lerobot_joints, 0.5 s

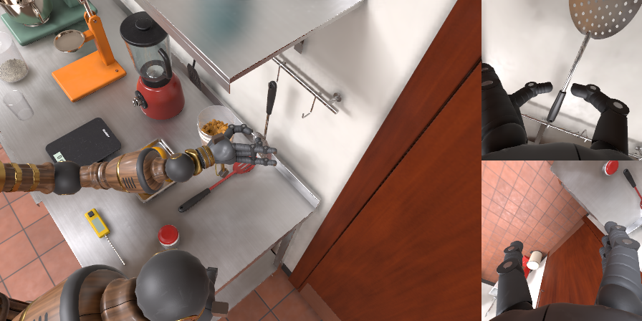R joints 109 -23 8 8 -115 -65, 665 38 503, 0 0 -100, 0 100 0, 126, tips 0 -75 145, 23 74 147, 0 74 147, -23 74 147. L joints 22 26 87 -33 -41 -21, 741 553 276, 81 58 -6, -58 77 -26, 26, tips 0 23 129, 23 -101 130, 0 -21 131, -23 -103 129. Torso joints 872. Camera 733 -36 1140, -3 50 -86, 99 10 3
{"right_j1.pos": 108.9, "right_j2.pos": -23.1, "right_j3.pos": 7.6, "right_j4.pos": 8.1, "right_j5.pos": -114.9, "right_j6.pos": -64.5, "right_grip.pos": 100, "right_thumb_x.pos": 0.0, "right_thumb_y.pos": -75.3, "right_thumb_z.pos": 145.1, "right_index_x.pos": 23.0, "right_index_y.pos": 73.6, "right_index_z.pos": 146.7, "right_middle_x.pos": 0.0, "right_middle_y.pos": 73.6, "right_middle_z.pos": 146.7, "right_ring_x.pos": -23.0, "right_ring_y.pos": 73.6, "right_ring_z.pos": 146.7, "left_j1.pos": 22.5, "left_j2.pos": 26.4, "left_j3.pos": 87.3, "left_j4.pos": -33.2, "left_j5.pos": -41.3, "left_j6.pos": -20.7, "left_grip.pos": 21, "left_thumb_x.pos": 0.0, "left_thumb_y.pos": 22.8, "left_thumb_z.pos": 128.8, "left_index_x.pos": 23.0, "left_index_y.pos": -101.3, "left_index_z.pos": 130.4, "left_middle_x.pos": 0.0, "left_middle_y.pos": -21.1, "left_middle_z.pos": 130.6, "left_ring_x.pos": -23.0, "left_ring_y.pos": -102.6, "left_ring_z.pos": 129.2, "t1.pos": 871.7}

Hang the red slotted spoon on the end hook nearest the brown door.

{"right_j1.pos": 108.0, "right_j2.pos": -23.2, "right_j3.pos": 9.3, "right_j4.pos": 7.8, "right_j5.pos": -115.7, "right_j6.pos": -64.4, "right_grip.pos": 100, "right_thumb_x.pos": 0.0, "right_thumb_y.pos": -75.3, "right_thumb_z.pos": 145.1, "right_index_x.pos": 23.0, "right_index_y.pos": 73.6, "right_index_z.pos": 146.8, "right_middle_x.pos": 0.0, "right_middle_y.pos": 73.6, "right_middle_z.pos": 146.8, "right_ring_x.pos": -23.0, "right_ring_y.pos": 73.6, "right_ring_z.pos": 146.8, "left_j1.pos": 16.4, "left_j2.pos": 32.3, "left_j3.pos": 89.3, "left_j4.pos": -21.3, "left_j5.pos": -27.7, "left_j6.pos": 7.8, "left_grip.pos": 21, "left_thumb_x.pos": 0.0, "left_thumb_y.pos": 23.1, "left_thumb_z.pos": 128.9, "left_index_x.pos": 23.0, "left_index_y.pos": -102.8, "left_index_z.pos": 129.0, "left_middle_x.pos": 0.0, "left_middle_y.pos": -20.6, "left_middle_z.pos": 130.5, "left_ring_x.pos": -23.0, "left_ring_y.pos": -101.9, "left_ring_z.pos": 129.4, "t1.pos": 871.7}
